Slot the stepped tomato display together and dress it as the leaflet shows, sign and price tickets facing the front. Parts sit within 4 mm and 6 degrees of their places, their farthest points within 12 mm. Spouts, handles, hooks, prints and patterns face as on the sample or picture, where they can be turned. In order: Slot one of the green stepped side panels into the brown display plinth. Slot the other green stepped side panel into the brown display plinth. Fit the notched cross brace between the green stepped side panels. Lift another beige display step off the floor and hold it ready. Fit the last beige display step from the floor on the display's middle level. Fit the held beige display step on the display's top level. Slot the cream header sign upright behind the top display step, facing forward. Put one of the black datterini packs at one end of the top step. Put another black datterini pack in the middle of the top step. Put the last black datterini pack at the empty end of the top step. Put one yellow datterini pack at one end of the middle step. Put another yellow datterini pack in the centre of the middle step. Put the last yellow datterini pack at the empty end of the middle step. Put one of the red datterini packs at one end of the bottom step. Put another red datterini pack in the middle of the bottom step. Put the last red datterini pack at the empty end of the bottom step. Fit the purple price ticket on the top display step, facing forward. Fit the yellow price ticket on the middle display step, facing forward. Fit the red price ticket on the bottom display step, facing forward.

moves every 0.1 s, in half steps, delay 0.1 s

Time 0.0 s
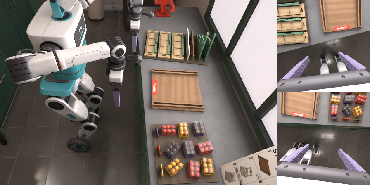C552 R486683388500600500495500400128e418613357 L504695492500600500495500400128e476631562

hold
R500494500 L500494500
R500480500e500482500 L500480500e500482500
R500464500e500464500 L500464500e500464500
R500454500e500456500 L500454500e500456500
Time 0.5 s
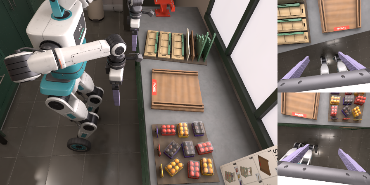C552 R487678388500600500495500400128e418609357 L504691492500600500495500400128e476627562

R500452500e500456502 L500452500e500456500
R500454500e500456502 L500454500e500456500
R500464500e500460498 L500464500e500460500
R500482500e502472498 L500482500e502472502
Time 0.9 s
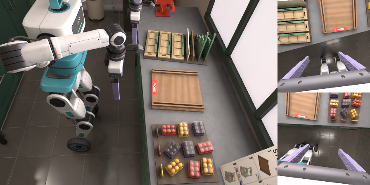C552 R487668388500600500495500400128e418600357 L504681492500600500495500400128e476618562

hold
hold
hold
hold
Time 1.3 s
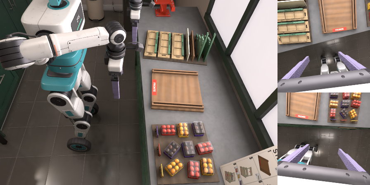C552 R487668388500600500495500400128e418598357 L504681492500600500495500400128e476616562

hold
B504500502
B515500508
B529500516
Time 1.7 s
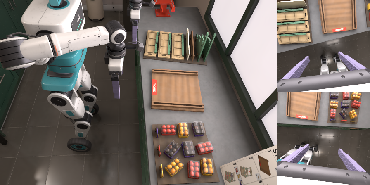C552 R489668389500600500496500400128e422598357 L505680493501600500496500400128e478616563

B542501523
L506502502 B551502528
B557502531
L500500502 B558501533
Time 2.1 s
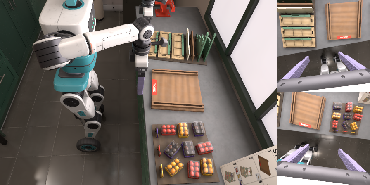C552 R518668397500600500505500400128e453598359 L526680502500600500505500400128e492616569

B556501531
B550501528
R498498502 B540501523
B528501516
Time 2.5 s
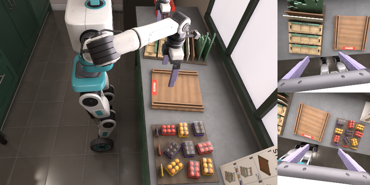C552 R548668408499600500513500401128e486598365 L546681514500600500513500401128e506616577

R494498499 L496498497 B514501508
R495498497 B503500498
B498500485
B498500472
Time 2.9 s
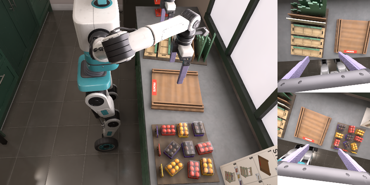C552 R550668408500600500513500401128e489598365 L549680514500600500513500401128e510616578

L500500498 B500500460
R500502498 L502500498 B501500449
B501500439
B500500432
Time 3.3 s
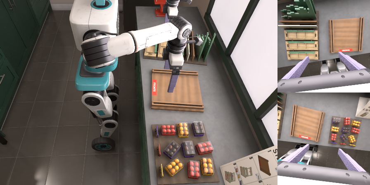C552 R538668393500600500498500400128e470598359 L553680497500600500498500400128e524616566

B500500428
B500500427
R500498500 L500500500 B500500429
B500500433
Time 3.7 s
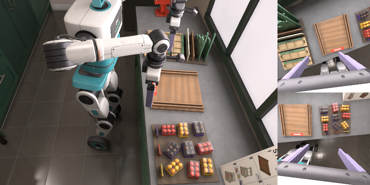C552 R517668374500600500476500403128e443598357 L555680472500600500476500403128e541616546

B500500439
R500500500 B500500447
B500500458
B500500470
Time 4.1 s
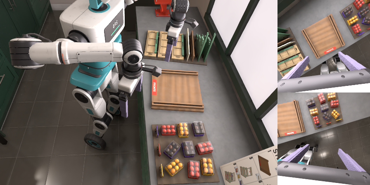C552 R498668363500600500460500408128e423598358 L552680454500600500460500408128e551616529

R503500501 L501500502 B500500484
R503500503 L501500504
hold
hold
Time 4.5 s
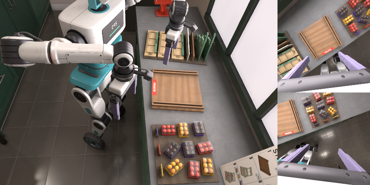C552 R495668362500600500457500410128e420598359 L552680452500600500457500410128e553616527

hold
hold
E507500
E530500
E561500
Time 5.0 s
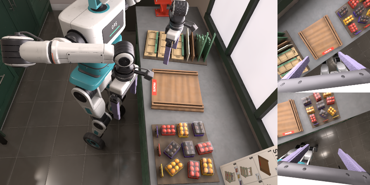C552 R495668362500600500457500410128e420598359 L551680452500600500457500410128e553616527

E585500
E591500
E575500
hold
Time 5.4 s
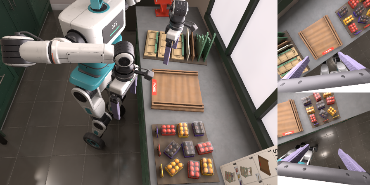C552 R495668362500600500457500410128e420598359 L551680452500600500457500410128e553616527

hold
hold
hold
hold
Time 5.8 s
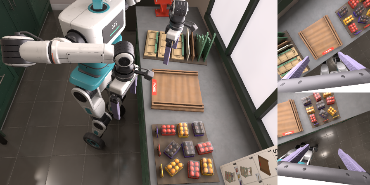C552 R495668362500600500457500410128e420598359 L551680452500600500457500410128e553616527

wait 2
L509500511
L520500524500498500500
L535500543500492500500
L549500560500484502500
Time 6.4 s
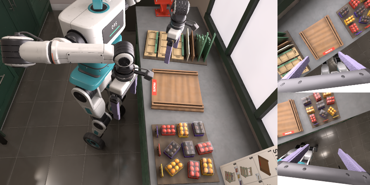C552 R495668362500600500457500410128e420598359 L554680455500600500459500409128e553618532

L560498573500470502500
L568498582498454502460e492512572
L569498586498440504460e486508571
L569498584498432504460e485508563
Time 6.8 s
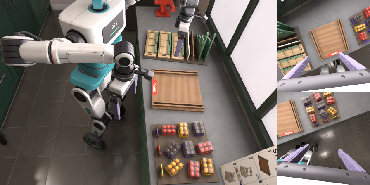C552 R495668362500600500457500410128e420598359 L568680472498600498486498401128e551620548

L569498584500430504500e485512555
L569498584500430504500e486512549
L570498582498430504460e486512543
L571498584498432504460e487512537
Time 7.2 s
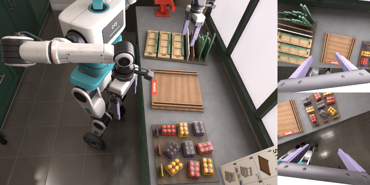C552 R495668362500600500457500410128e420598359 L584679491496600495539497408078e548623559

L571500584498432504460e488508529
L572500582498430504478e490510523
L572500582500430504500e495508514
L570504582500432504500
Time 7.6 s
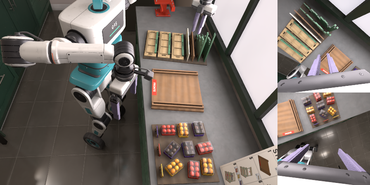C552 R495668362500600500457500410128e420598359 L600679509496599490581497441027e546625564

L564518577500440504500
L560534571500450502500
L555554561500464500500
L546570552500478500500
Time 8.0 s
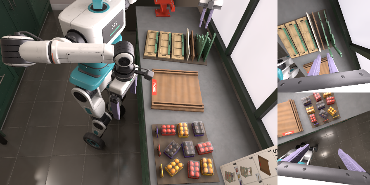C552 R495668362500600500457500410128e420598359 L614685526497599488598500481027e548629564

L537572543500490498500
L527562532
L516542519
L507524507
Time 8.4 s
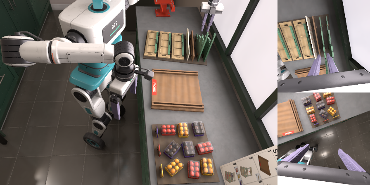C552 R495668362500600500457500410128e420598359 L621699535498599487599500488027e550635563

L502510500
L500504500
hold
L500500500
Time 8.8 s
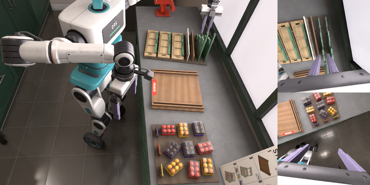C552 R495668362500600500457500410128e420598359 L621702535499599488599500488027e550636563

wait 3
L500508500
L500520498
L500536500
L500550500
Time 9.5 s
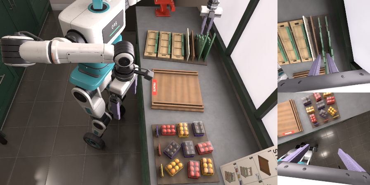C552 R495668362500600500457500410128e420598359 L621706535499599488599500488027e550637563

L500558500
L500556500
L500548500
L500536500
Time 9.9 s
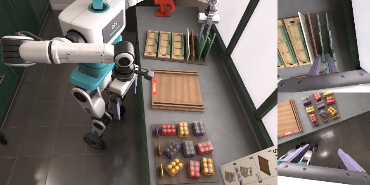C552 R495668362500600500457500410128e420598359 L621718535499599488599500488027e550642563

L500522500e502500496
L500512500
hold
hold
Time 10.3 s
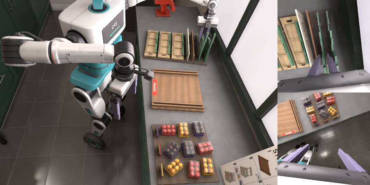C552 R495668362500600500457500410128e420598359 L621721535499599488599500488027e551642563

L500500500500500500474
hold
hold
hold
hold
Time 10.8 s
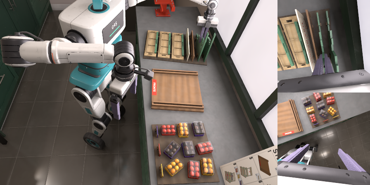C552 R495668362500600500457500410128e420598359 L621721535499599488599500488008e551642563

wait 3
L500492500
L500482500
L500460500
L498440496
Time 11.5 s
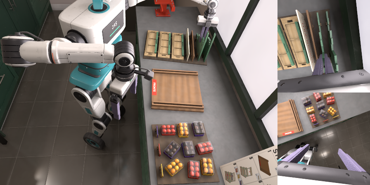C552 R495668362500600500457500410128e420598359 L621719535499599488599500488008e550641563

L493426481
L487422465
L478434444
L470450423
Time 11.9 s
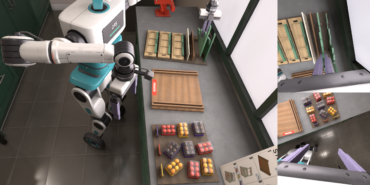C552 R495668362500600500457500410128e420598359 L619703529499599488599499488008e549634563

L463464409
L462476403
L460484400498494502500e508480475
L460488396498486500500e508478471
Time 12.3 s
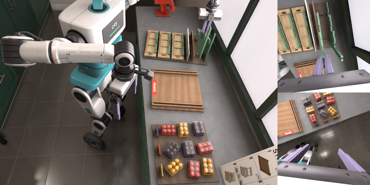C552 R495668362500600500457500410128e420598359 L611696509499599488599500488008e550630559

L460492396496474498500e506482474
L462496397494462498500
L464498399492450495500
L464500397493444493500
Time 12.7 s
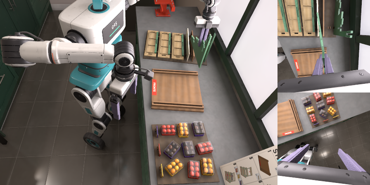C552 R495668362500600500457500410128e420598359 L603694486504599486599498512008e552626553

L464504399493440493500
L464508399492440495500
L464508399490440495500e506472430
L464508401492438495500
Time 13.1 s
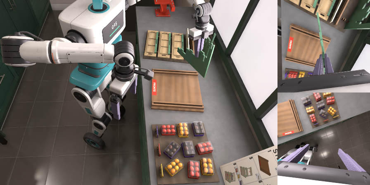C552 R495668362500600500457500410128e420598359 L595696463515598485584495554008e554622540

L464508401493438493500
L464510401493440493500
L464508401493440493500
L462508403492440495500
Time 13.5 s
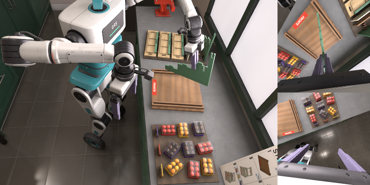C552 R495668362500600500457500410128e420598359 L586698441526596490550495586008e552617516

L462512403492446495500
L463514407493452493500
L468516421494464496500
L477518440496478498500
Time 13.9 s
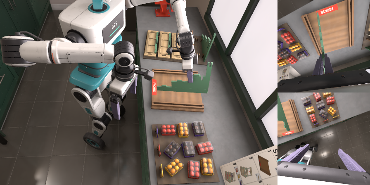C552 R495668362500600500457500410128e420598359 L578701420532595497513499599008e545620492

L487516463496490498500
L493512483
L496504494500500500500
hold
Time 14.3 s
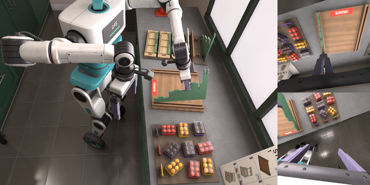C552 R495668362500600500457500410128e420598359 L575704413534594498505500600008e543623487

L500500500
hold
hold
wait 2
L500502502
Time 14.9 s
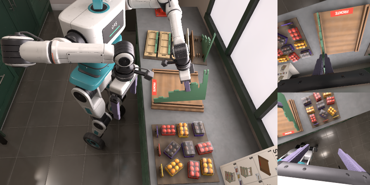C552 R495668362500600500457500410128e420598359 L575704413533594498506500600008e543623487

L502506502
L502510502
L500512502
L500516500
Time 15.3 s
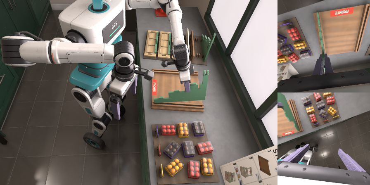C552 R495668362500600500457500410128e420598359 L576706413533594498505500600008e543624487

L500520500
L502526500500500502500
L506538500502500506500
L510544499501500512500
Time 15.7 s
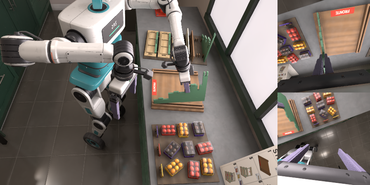C552 R495668362500600500457500410128e420598359 L576708413531595498505500600008e544627486

L510548499501500516500
L508546499501500514500
L506542498501500512500
L502542498501502510500
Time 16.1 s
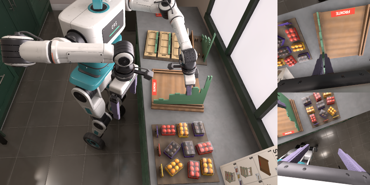C552 R495668362500600500457500410128e420598359 L579714413521598499505500600008e545634485

L502542498501502510500
L500542498501500508500
L500542500501500508500
L498538500
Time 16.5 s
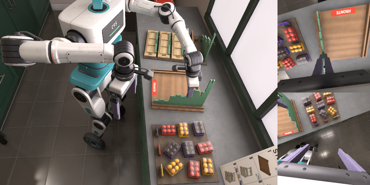C552 R495668362500600500457500410128e420598359 L582719413515599499505501600008e545639483

L496532500502500504500
hold
L494530500
hold
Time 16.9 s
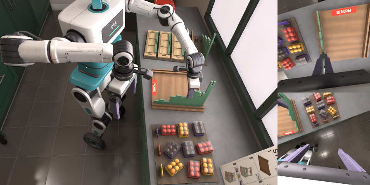C552 R495668362500600500457500410128e420598359 L582719413514599499505500600008e544640482

hold
L494530502500500500500
L494532502500500498500
L492532499500500496500
L492534499500502494500
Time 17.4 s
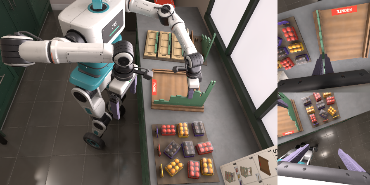C552 R495668362500600500457500410128e420598359 L582720413517599499505501600008e545639483

L494534500
L496532500502500504500
L496530500501500508500
L498530500
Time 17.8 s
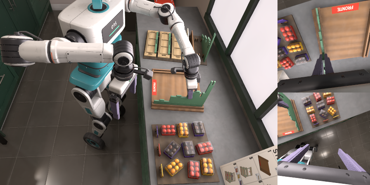C552 R495668362500600500457500410128e420598359 L582721413519598499505500600008e544640483

hold
hold
L498522500
L498516500
